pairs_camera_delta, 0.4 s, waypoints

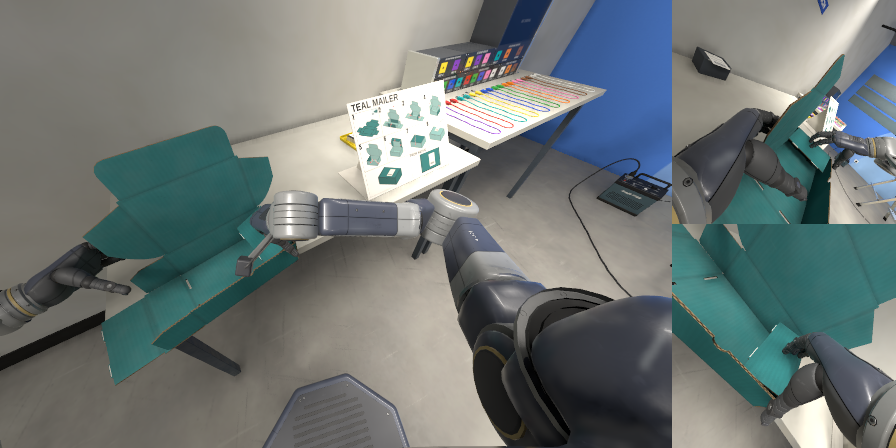R -144 38 548, 7 46 88, -79 -51 33, 96, tips 15 -12 123, 21 96 126, 3 106 125, -12 106 122, -28 104 102. L -396 72 438, 95 0 31, 18 81 -56, 96, tips 15 12 123, 21 -106 124, 4 -106 125, -13 -107 121, -28 -103 103. Base. Camera 1295, 0 -67 -74

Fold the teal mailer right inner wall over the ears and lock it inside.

R: position x=+8 y=-13 z=+5 rotation rx=-3.9 ry=-3.9 rz=-15.9 grip=-1 thumb thumb_x=+0 thumb_y=+0 thumb_z=+1 index index_x=+0 index_y=+8 index_z=-1 middle middle_x=+1 middle_y=-6 middle_z=+1 ring ring_x=+0 ring_y=+0 ring_z=+0 little little_x=+0 little_y=+0 little_z=+0 | L: position x=+0 y=+0 z=+0 grip=-1 thumb thumb_x=+0 thumb_y=+0 thumb_z=+0 index index_x=+0 index_y=+0 index_z=+0 middle middle_x=+0 middle_y=+1 middle_z=+0 ring ring_x=+0 ring_y=+0 ring_z=+0 little little_x=+0 little_y=-2 little_z=+0 | base forward=+0 left=+0 turn_left=+0.0
